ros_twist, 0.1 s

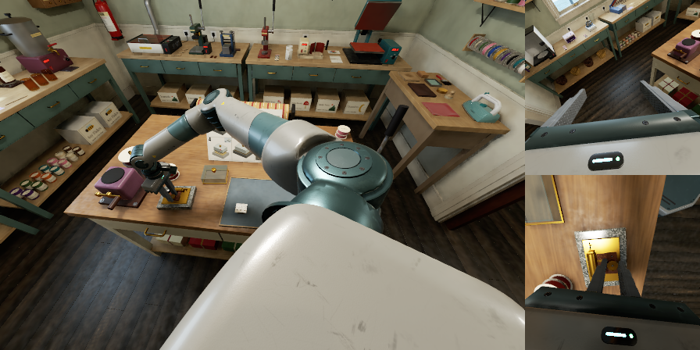R 680 -224 66, 0 0 -100, -33 95 0, 26. L 412 507 556, 81 4 -58, -7 -99 -16, 128. Base. Head -59 51. Camera 93 -64 770, 32 -54 -78, -86 -51 0

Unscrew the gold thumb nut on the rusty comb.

right_twist: {linear: {x: 0.000, y: 0.000, z: 0.000}, angular: {x: 0.00, y: 0.00, z: -2.04}}
right_gripper: {position: 0.039}
left_twist: {linear: {x: 0.000, y: 0.000, z: 0.000}, angular: {x: 0.00, y: 0.00, z: 0.00}}
left_gripper: {position: 0.128}
cmd_vel: {linear: {x: 0.000, y: 0.000}, angular: {z: 0.00}}
head: {pan: 0.00, tilt: 0.00}
